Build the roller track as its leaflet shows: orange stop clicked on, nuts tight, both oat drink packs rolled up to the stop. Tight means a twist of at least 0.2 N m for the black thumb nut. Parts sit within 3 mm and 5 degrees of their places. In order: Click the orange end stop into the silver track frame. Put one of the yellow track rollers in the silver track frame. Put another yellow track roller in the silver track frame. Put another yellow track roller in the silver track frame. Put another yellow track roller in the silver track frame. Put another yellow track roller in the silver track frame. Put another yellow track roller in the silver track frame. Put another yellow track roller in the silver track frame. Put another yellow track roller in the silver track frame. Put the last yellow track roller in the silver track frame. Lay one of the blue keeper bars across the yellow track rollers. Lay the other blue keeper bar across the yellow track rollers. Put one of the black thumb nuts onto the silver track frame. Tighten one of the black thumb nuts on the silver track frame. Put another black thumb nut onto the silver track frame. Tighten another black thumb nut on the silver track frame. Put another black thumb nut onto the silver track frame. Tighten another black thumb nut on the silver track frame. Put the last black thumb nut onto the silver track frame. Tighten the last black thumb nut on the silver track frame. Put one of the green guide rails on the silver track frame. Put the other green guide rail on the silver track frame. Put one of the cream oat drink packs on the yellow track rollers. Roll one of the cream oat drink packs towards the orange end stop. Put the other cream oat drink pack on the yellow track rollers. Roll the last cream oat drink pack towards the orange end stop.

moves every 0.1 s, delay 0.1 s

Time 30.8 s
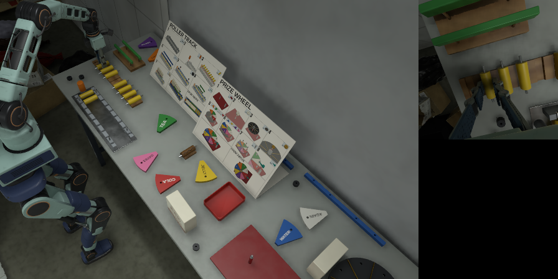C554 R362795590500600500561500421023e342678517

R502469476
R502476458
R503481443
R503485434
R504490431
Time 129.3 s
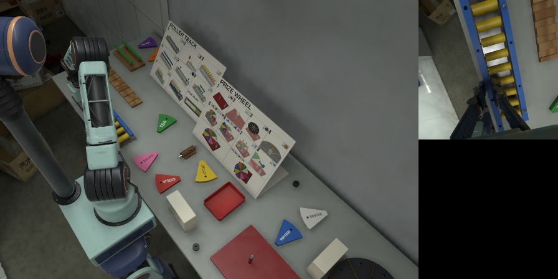C554 R373782491500600500579500561015e414655437

R499508500501500500500
R499508499
R500506499
hold
hold
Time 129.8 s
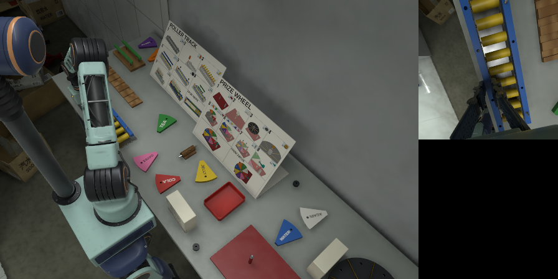C554 R373785491500600500580500561015e413656438

R500499500
hold
hold
R500505500
R500510500
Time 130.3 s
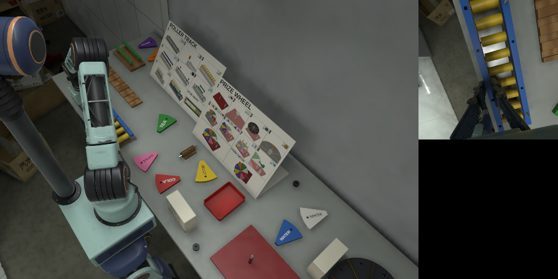C554 R373785491500600501580500561015e413656438

R500513500
R500515500
R500516500
hold
hold
